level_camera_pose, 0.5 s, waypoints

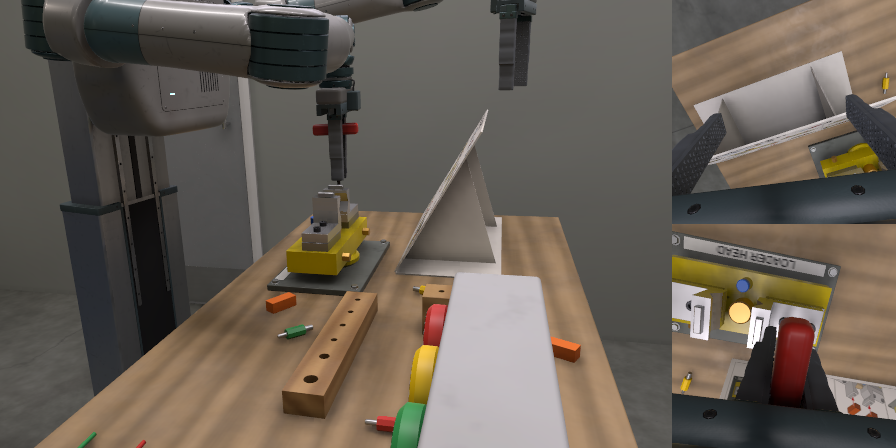R -2 212 1111, 0 100 0, 23 0 97, 17. L 329 48 1089, 0 100 0, -46 0 -89, 128. Base. Camera 387, -1 27 96, 100 4 0
R499553528500600500523500597017 L582512522500600500454500411128 B500500500

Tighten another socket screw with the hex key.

R500553528500600500594500534000
